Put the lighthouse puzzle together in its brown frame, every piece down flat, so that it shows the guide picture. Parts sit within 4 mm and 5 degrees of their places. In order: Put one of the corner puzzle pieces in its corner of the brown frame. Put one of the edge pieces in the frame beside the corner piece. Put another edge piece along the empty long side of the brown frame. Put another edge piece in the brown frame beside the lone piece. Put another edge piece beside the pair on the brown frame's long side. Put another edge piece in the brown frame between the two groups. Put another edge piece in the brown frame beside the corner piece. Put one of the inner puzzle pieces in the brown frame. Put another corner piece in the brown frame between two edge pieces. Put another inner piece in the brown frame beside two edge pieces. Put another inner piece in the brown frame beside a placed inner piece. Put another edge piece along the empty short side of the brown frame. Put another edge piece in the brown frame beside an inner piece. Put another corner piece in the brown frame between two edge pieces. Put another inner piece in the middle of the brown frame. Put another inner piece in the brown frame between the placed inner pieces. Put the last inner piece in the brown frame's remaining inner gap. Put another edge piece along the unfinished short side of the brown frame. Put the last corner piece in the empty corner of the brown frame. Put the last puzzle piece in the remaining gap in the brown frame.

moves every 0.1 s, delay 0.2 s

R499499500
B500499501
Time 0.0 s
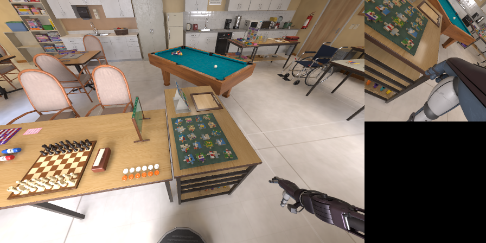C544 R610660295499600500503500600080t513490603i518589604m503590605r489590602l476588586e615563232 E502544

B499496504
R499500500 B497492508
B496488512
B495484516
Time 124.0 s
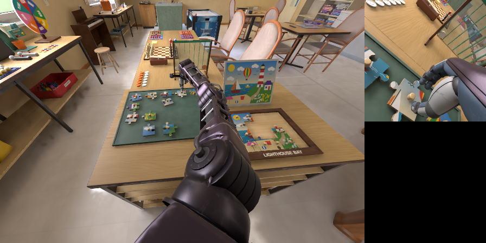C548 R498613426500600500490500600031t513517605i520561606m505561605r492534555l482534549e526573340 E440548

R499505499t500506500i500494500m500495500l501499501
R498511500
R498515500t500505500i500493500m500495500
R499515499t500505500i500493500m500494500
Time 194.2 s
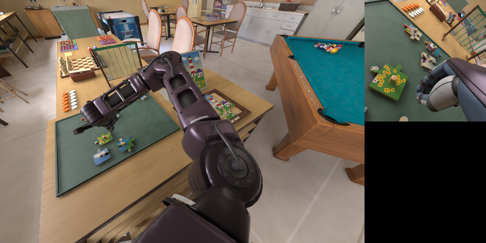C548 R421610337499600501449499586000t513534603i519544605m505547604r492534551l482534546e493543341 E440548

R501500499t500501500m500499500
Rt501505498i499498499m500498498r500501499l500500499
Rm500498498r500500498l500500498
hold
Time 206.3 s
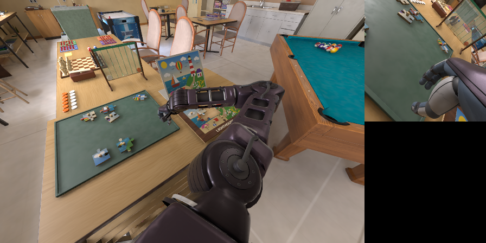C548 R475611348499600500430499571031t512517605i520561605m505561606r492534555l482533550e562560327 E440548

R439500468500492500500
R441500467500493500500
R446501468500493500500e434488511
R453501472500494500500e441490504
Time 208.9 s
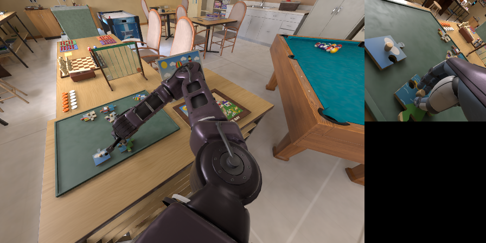C548 R432621324500600500418500558011t513526605i520551605m505549606r492534555l482533550e506552344 E440548

Rt500500499i500494500m500499499
Rt500505498i499498499m500497498
Rt500507498r500500498l501501499
Rl501501498
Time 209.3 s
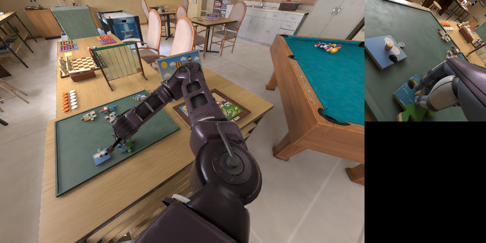C548 R432620324500600500418500558006t513528605i521546606m505546606r492534555l482533550e506553344 E440548

R500496499r500500497
R500490499i499497499l500500498
R504484502
R511479507
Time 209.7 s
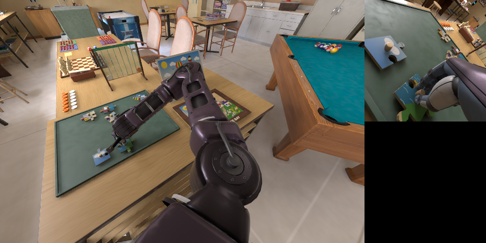C548 R432620324500600500418500558005t513529605i520548606m506546606r492534553l482534548e506552344 E440548

R524479517r499501499e538489501
R538484526500501500500e554496498
R548490532499502500500
R554494535500502499500
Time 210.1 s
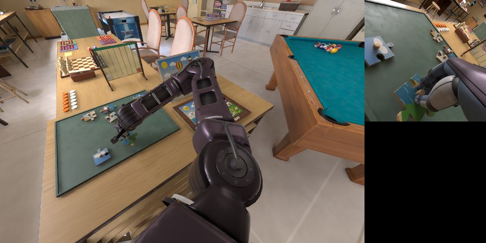C548 R439612329499600500419499558005t513529605i520548605m506546606r492534552l482533547e514549344 E440548

R555496534500502499500
R555497533
R556498532500502500500
R557499531e553520464
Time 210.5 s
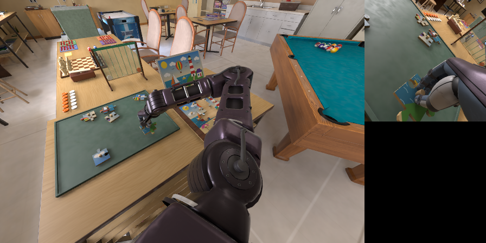C548 R460610343500600500420500560005t513529605i520548605m506546606r491534551l482533547e542553339 E440548

R558500530500502499500e546518463
R557500528500502499500e538515464
R559500528501502499500
R559500526501502499500
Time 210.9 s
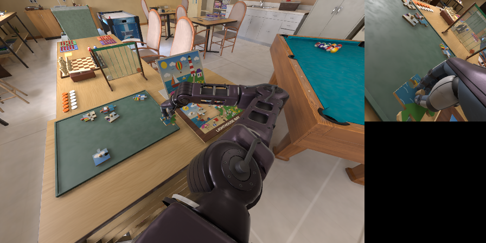C548 R484609357499600499422500562005t513529605i520548605m506546606r491534551l482533547e565561325 E440548

R559500525500502499500e521504472
R560500524500502500500e517506474
R560500523500502500500e513506478
R561501521501502499500e510505482
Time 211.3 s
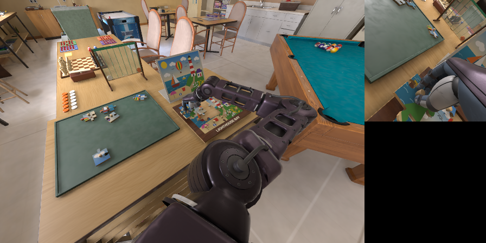C548 R509609368499600499424500565005t513529605i520548605m506546606r491534551l482533547e577564311 E440548

R558502519501502499500e506505488
R553503516e503505493
R542505513500501499500e501505496
R528507508500501499500
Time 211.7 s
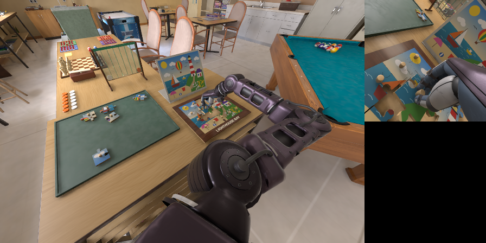C548 R534610376499600500425499567005t513529605i520548605m506546606r491534551l482533547e581567303 E440548

R515506504
hold
R500501500
hold
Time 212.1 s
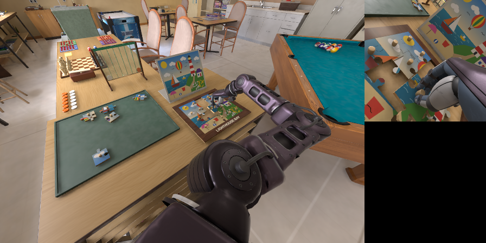C548 R545612379499600500426500567005t513529605i520548605m506546606r491534551l482533547e581568301 E440548

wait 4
R497499500
hold
hold
hold
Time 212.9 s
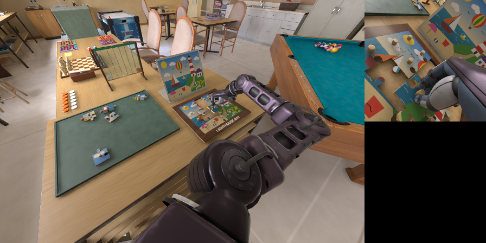C548 R545613380500600500426500567005t513529605i520548605m506546606r491534551l482533547e581568302 E440548

R499501499
R499503499501499499500
R499505499501497499500
R499506498501497499500
R499505499501497499500
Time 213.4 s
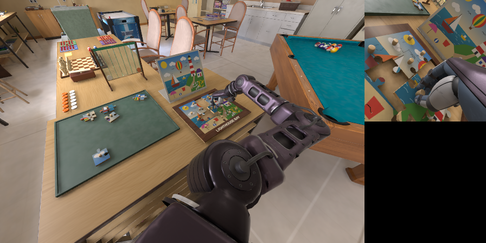C548 R544613380500600500426500567005t513529605i520548605m506546606r491534551l482533547e581569302 E440548

R499505499
R498505499
R499506499
R499505499501499499500
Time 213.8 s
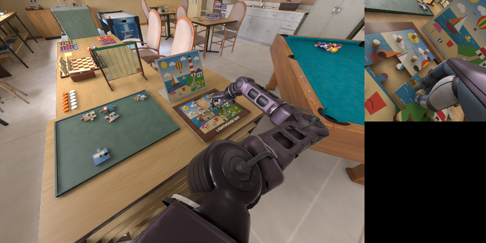C548 R545616379501600502423500564005t513529605i520548605m506546606r491534551l482533547e581570302 E440548

R499503499
R499503499500500500500
R499503500
R499504500
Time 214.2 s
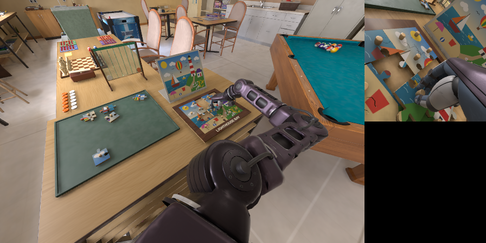C548 R545618379502600502423500563005t513529605i520548605m506546606r491534551l482533547e581570301 E440548

R498504500
R499503499
R499501499
hold
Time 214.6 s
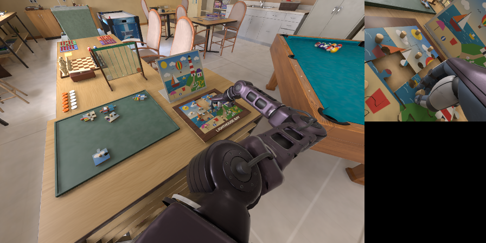C548 R545620379501600502423500564005t513529605i520548605m506546606r491534551l482533547e581571301 E440548

hold
Rt500503499i500498499m500498499
Rt500501500i500499500m500499500
R499499499t500498500i500502500m500502500
Rt500496500i500504500m500504500
R499498500t500493500i500508500m500511500r500500501l500500501
R498497500t500490500i500512500m500515500r500500502
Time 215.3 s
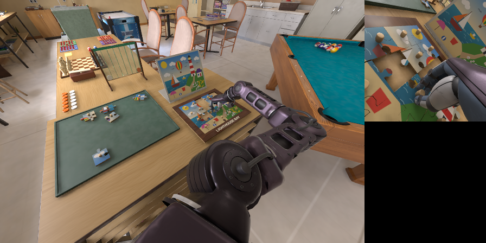C548 R545620379501600502423500564007t513528605i520549606m506546606r491534551l482533547e581571301 E440548

R498492499m500511500l500500501
R499486499i500505500r500500502l500500501
R499485500m500501500r500500502l500500501
R499487500l500500501
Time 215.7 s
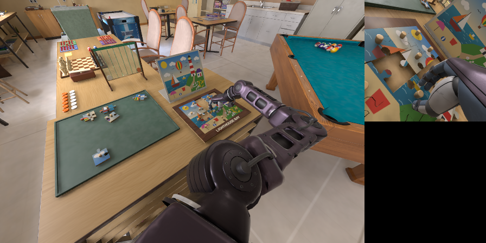C548 R545618379501600502423500564029t512519605i520560606m506560606r491534553l482533548e581570301 E440548

R499484500
R499480500r500500501l501500501
R498483499
R498489499
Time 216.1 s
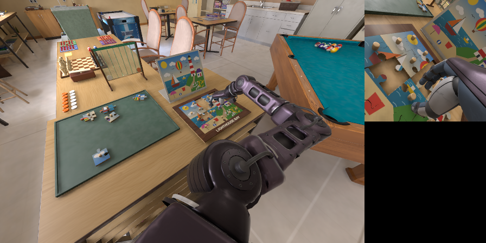C548 R545612379501600502423500564032t512517605i520561606m506562606r491534555l481533549e582568301 E440548

R499494499l500499501
hold
hold
hold
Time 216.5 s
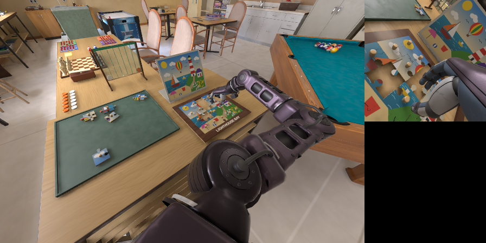C548 R545607379501600502423500564032t512517605i520561606m506562606r491534556l482533550e582566302 E440548

B500500503
B501501511
R498500500 B502501522
B502502534
B503502545
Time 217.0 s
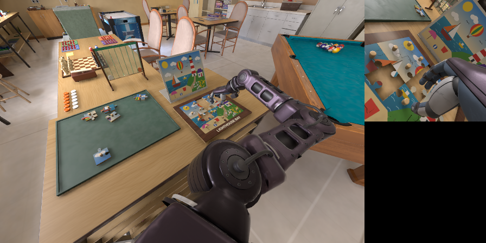C548 R545607379501600502423500564032t512517605i520561606m506562606r491534556l482532550e582566302 E440548

B504503555
B505503562
B505504569
B505504574
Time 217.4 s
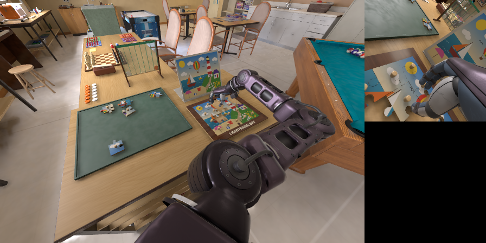C548 R545607379501600502423500564032t512517605i520561606m506562606r491534556l482532550e582566302 E440548

B505504576
B506504578
B506504576
B505504574
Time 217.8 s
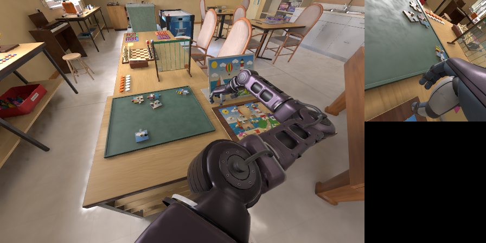C548 R545607379501600502423500564032t512517605i520561606m506562606r491534556l482532550e582566302 E440548

B505504569
B504503563
B504503555
B503502545
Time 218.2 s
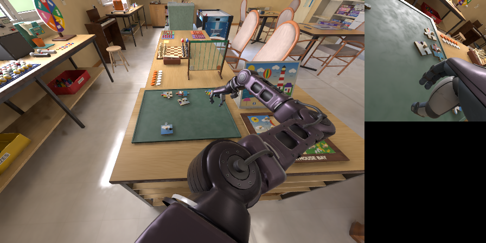C548 R545607379501600502423500564032t512517605i520561606m506562606r491534556l482532550e582566301 E440548

B503502535
B502501523
B501501511
hold
